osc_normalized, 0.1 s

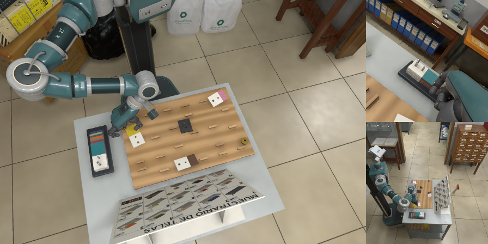R 399 -282 91, 15 -7 -99, -12 -99 6, 35, tips 15 12 111, 15 82 112, 6 44 74, -10 41 65, -21 38 58. Base. Camera 799 -317 946, -35 25 -90, 53 85 3

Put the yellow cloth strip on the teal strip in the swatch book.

[-0.004, 0.019, -0.088, 0.006, 0.042, 0.015, 0.27, 0.000, 0.000, 0.000, 0.000, 0.000, 0.000, 0.000, 0.000, 0.000, 0.000, 0.000, 0.000, -0.001, 0.006, 0.004, 0.000, 0.000, 0.000]
